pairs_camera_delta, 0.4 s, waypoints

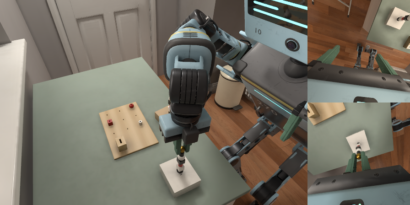R 75 121 540, 4 74 67, 96 -22 19, 15. L 303 102 378, 4 74 67, -48 -58 66, 110. Base. Camera 617, -3 -74 -67

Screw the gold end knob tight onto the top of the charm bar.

R: position x=+0 y=+0 z=+0 rotation rx=+0.0 ry=-0.2 rz=-0.1 grip=+15 | L: position x=+0 y=+0 z=+0 | base forward=+0 left=+0 turn_left=+0.0
